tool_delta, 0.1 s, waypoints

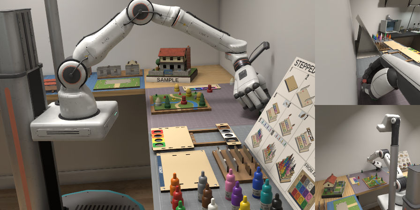R 397 429 1220, 53 81 -25, -43 0 -90, 10, tips 22 50 176, 33 83 178, 9 80 178, -14 57 91, -30 56 82. Base. Camera 464, -2 30 95, 100 5 0

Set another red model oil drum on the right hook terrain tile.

R512499482501500499490t500505499i500498500m500498499r500501494l501501495 B500500500
